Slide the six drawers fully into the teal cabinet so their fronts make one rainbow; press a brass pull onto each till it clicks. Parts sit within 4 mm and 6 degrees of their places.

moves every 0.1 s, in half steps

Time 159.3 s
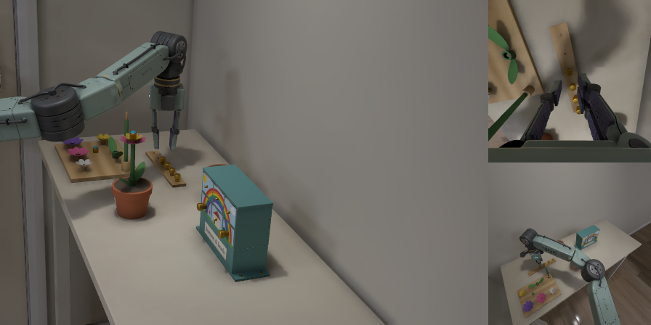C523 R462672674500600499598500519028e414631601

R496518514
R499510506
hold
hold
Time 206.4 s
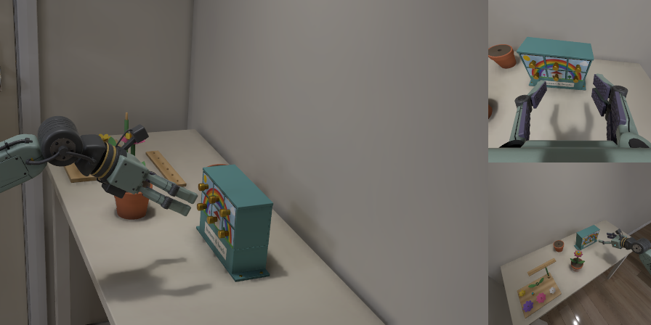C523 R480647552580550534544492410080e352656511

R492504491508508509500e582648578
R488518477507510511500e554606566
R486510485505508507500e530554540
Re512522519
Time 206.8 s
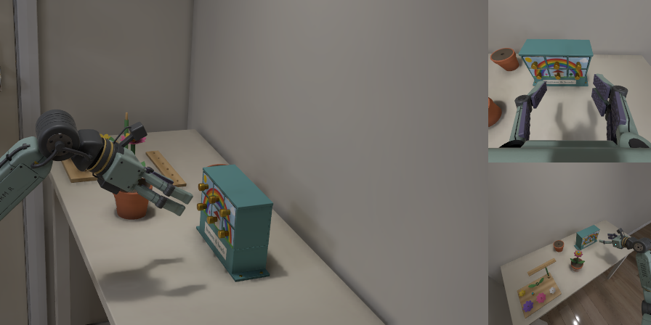C523 R478647551578553533539500408080e365677524

hold
hold
hold
hold
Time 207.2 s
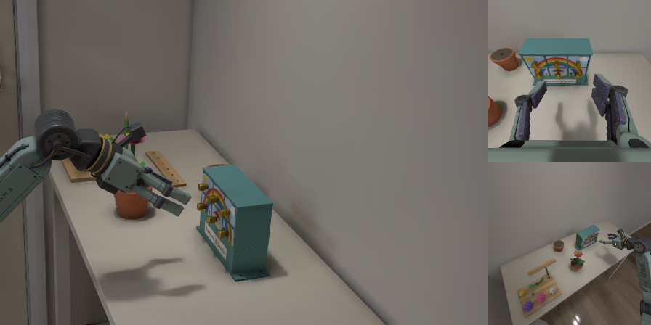C523 R477648551578553532539500408080e365678525

hold
hold
hold
hold
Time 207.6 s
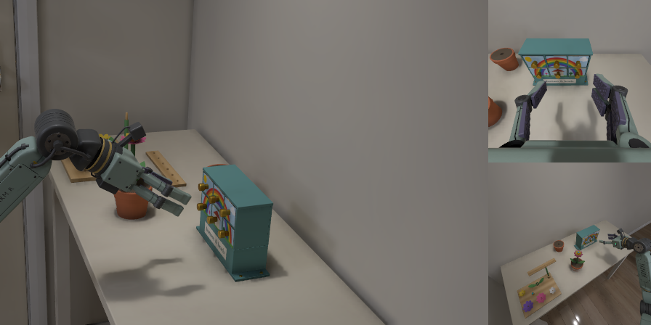C523 R477648551578553532539500408080e365678525

hold
hold
hold
hold
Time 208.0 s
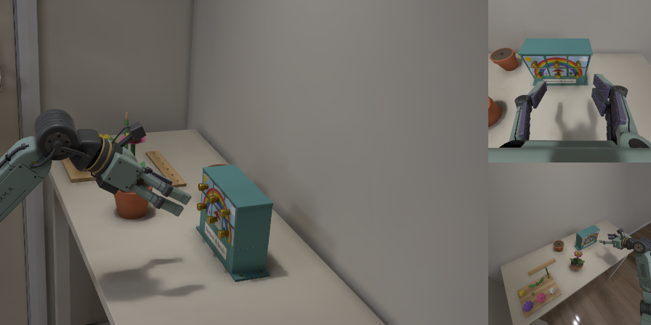C523 R478648551578553532539500408080e365678525

done
